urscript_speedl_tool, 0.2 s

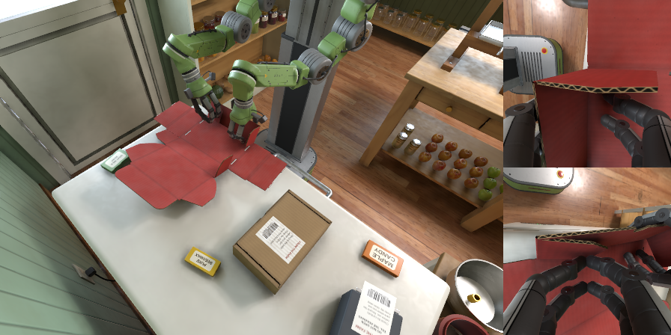R -112 691 729, 40 87 -29, 70 -50 -51, 0, tips 18 -7 147, 18 6 147, -18 6 146, -18 -6 146. L 5 715 670, 2 100 3, -60 3 -80, 36, tips 18 26 147, 18 -26 147, -18 -26 147, -18 26 146. Base. Camera 1623, 4 81 59, 100 -5 0

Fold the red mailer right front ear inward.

speedl(in_tool([0.009, 0.004, 0.004, -0.02, 0.01, 0.00]), a=5) # right
rq_move(255) # right
set_thumb([0.000, 0.000, 0.000]) # right
set_index([0.000, 0.006, -0.002]) # right
set_middle([0.000, 0.000, 0.000]) # right
set_ring([0.000, 0.000, 0.000]) # right
speedl(in_tool([0.000, -0.002, -0.001, 0.00, 0.00, 0.00]), a=5) # left
rq_move(174) # left
set_thumb([0.000, 0.000, 0.000]) # left
set_index([0.000, 0.000, 0.000]) # left
set_middle([0.000, 0.000, 0.000]) # left
set_ring([0.000, 0.000, 0.000]) # left
set_base([0.000, 0.000, 0.00])
